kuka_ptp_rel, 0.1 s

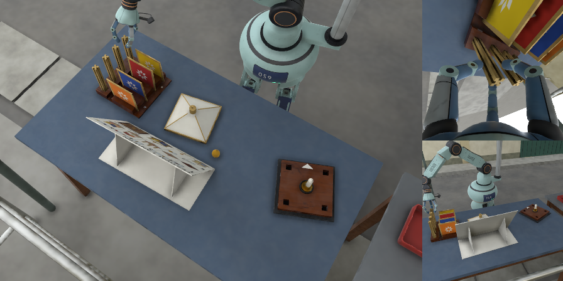R joints 84 48 86 45 45 -101, 146 -604 156, 41 -12 -90, 87 -24 43, 40, tips 0 -28 147, 24 14 147, -24 14 147. Torso joints 290. Base. Camera 1073 67 1404, -43 -14 -89, -31 95 0

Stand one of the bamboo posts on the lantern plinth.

GRIP(27.8)
SET_thumb({thumb_x 0.0, thumb_y 9.1, thumb_z 0.0})
SET_index({index_x -6.3, index_y -3.9, index_z 1.2})
SET_middle({middle_x 7.1, middle_y -4.8, middle_z 0.7})
